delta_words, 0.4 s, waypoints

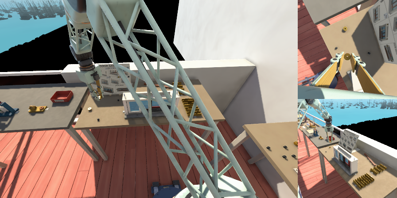R -381 583 642, -2 100 1, 45 0 89, 28. Base. Camera 783, 0 69 72, 100 0 0

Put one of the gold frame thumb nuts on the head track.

R right 111 up 61 away 5 ccw 25 tipright 1 close 28
